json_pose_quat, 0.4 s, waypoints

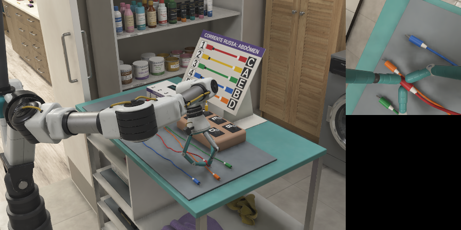R 561 -461 26, 0 -38 -92, 2 92 -38, 11, tips 0 -11 165, 10 5 167, -12 6 166. Base. Camera -175 -1384 832, 49 75 -44, 83 -56 -4
{"arm": {"position": [0.561, -0.461, 0.026], "rotation": [0.002, 0.011, 0.981, -0.195], "gripper": 0.011, "thumb": [0.000, -0.011, 0.165], "index": [0.010, 0.005, 0.167], "middle": [-0.012, 0.006, 0.166]}, "base": [0.000, 0.000, 0.000]}

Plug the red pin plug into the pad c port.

{"arm": {"position": [0.600, -0.387, 0.058], "rotation": [0.026, 0.073, 0.995, -0.064], "gripper": 0.000, "thumb": [0.000, -0.007, 0.164], "index": [0.002, 0.001, 0.163], "middle": [-0.005, 0.003, 0.163]}}
